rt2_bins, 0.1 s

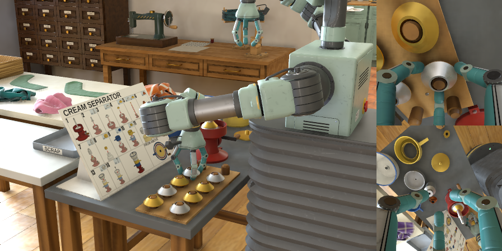R 438 -410 382, 0 0 -100, -47 88 0, 39, tips 0 -28 146, 24 14 146, -24 14 146. L 432 61 20, 0 0 -100, 99 13 0, 55, tips 0 35 146, 31 -18 147, -30 -17 147. Base. Camera -263 1374 675, 45 -84 -32, -88 -47 0

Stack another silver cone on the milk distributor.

0 128 128 128 128 128 128 183 128 128 128 128 128 128 128 128 128 128 127 136 128 128 128 183 128 128 128 128 128 128 128 128 128 128 128 128
